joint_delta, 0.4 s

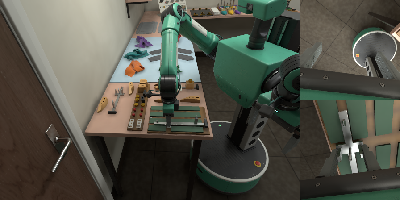R joints 130 -1 -131 90 -42 59 89, 557 54 871, 0 1 -100, -47 -88 -1, 47. L joints 149 73 -114 117 120 -112 46, 399 399 1058, 0 0 -100, 0 -100 0, 110. Torso joints 454. Base. Camera 828 599 1492, -25 -74 -63, -93 37 -7

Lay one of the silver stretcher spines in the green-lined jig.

R480508513500474504515490 L499501499501499501500500 T501 B500500500
